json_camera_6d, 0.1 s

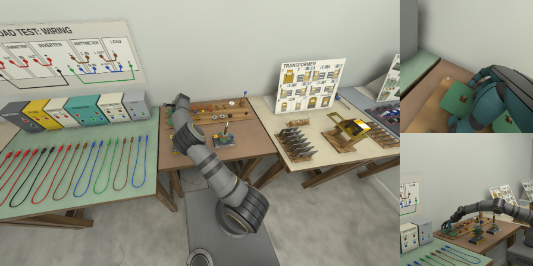R -180 -139 870, -39 59 71, -7 -79 61, 39, tips 13 4 97, 13 75 98, 5 37 63. Base. Head -10 52. Camera 614, 0 -61 -79
{"arm": {"position": [-0.180, -0.139, 0.870], "rotation": [-0.918, -0.194, -0.347, -0.065, -0.787, 0.614], "gripper": 0.039, "thumb": [0.013, 0.004, 0.097], "index": [0.013, 0.075, 0.098], "middle": [0.005, 0.037, 0.063]}, "base": [0.000, 0.000, 0.000], "head": [-0.173, 0.909]}

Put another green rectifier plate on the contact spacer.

{"arm": {"position": [-0.181, -0.139, 0.869], "rotation": [-0.917, -0.194, -0.347, -0.066, -0.787, 0.614], "gripper": 0.040, "thumb": [0.013, 0.005, 0.096], "index": [0.013, 0.073, 0.096], "middle": [0.005, 0.037, 0.062]}, "base": [0.000, 0.000, 0.000], "head": [-0.174, 0.909]}
